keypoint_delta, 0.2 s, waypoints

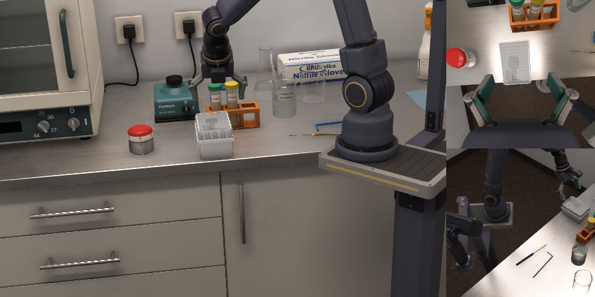R -45 606 1603, -3 91 41, 100 1 6, 96. Camera 749, -2 42 91, 100 6 0

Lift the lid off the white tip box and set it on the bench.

R489523504497500496496500504
